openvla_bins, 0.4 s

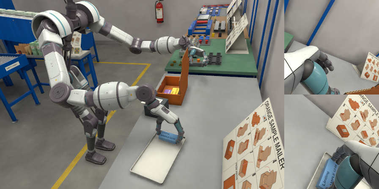R 134 205 1058, 4 92 40, 86 18 -48, 89, tips 21 5 154, 30 113 155, 6 114 155. L 388 -222 1467, -24 82 -52, -95 -8 30, 57, tips 21 -19 153, 30 -96 155, 5 -97 154. Base. Camera 1565, -10 -85 -51

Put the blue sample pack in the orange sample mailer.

126 107 116 128 128 128 158 128 128 128 128 128 128 128 128 128 128 128 128 128 128 128 121 128 128 128 128 128 128 128 128 128 128 128 128
